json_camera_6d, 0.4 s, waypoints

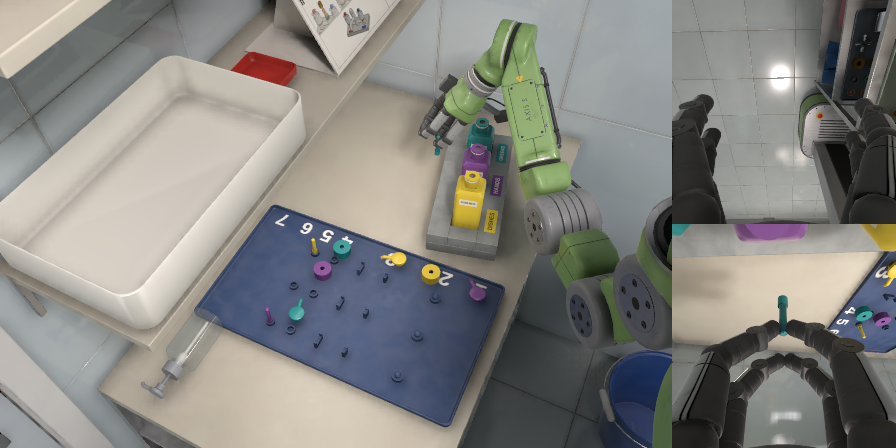R 192 -181 1240, -43 47 77, -27 75 -61, 4, tips 18 -10 147, 18 9 147, -18 7 146, -18 -6 146. L -192 557 843, 7 64 77, 51 -68 52, 126, tips 18 74 147, 18 -74 147, -18 -74 147, -18 74 147. Base. Camera 1873, -7 -64 -77
{"right": {"position": [0.192, -0.181, 1.240], "rotation": [0.864, 0.465, 0.194, -0.268, 0.749, -0.606], "gripper": 0.004, "thumb": [0.018, -0.010, 0.147], "index": [0.018, 0.009, 0.147], "middle": [-0.018, 0.007, 0.146], "ring": [-0.018, -0.006, 0.146]}, "left": {"position": [-0.192, 0.557, 0.843], "rotation": [-0.859, -0.354, 0.369, 0.507, -0.685, 0.523], "gripper": 0.126, "thumb": [0.018, 0.074, 0.147], "index": [0.018, -0.074, 0.147], "middle": [-0.018, -0.074, 0.147], "ring": [-0.018, 0.074, 0.147]}, "base": [0.000, 0.000, 0.000]}

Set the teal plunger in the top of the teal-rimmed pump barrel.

{"right": {"position": [0.267, -0.240, 1.262], "rotation": [0.865, 0.464, 0.192, -0.271, 0.753, -0.600], "gripper": 0.000, "thumb": [0.018, -0.006, 0.146], "index": [0.018, 0.003, 0.145], "middle": [-0.018, 0.004, 0.145], "ring": [-0.018, -0.004, 0.145]}, "left": {"position": [-0.192, 0.557, 0.844], "rotation": [-0.859, -0.355, 0.369, 0.507, -0.685, 0.523], "gripper": 0.126, "thumb": [0.018, 0.074, 0.147], "index": [0.018, -0.074, 0.147], "middle": [-0.018, -0.074, 0.147], "ring": [-0.018, 0.074, 0.147]}, "base": [0.000, 0.000, 0.000]}
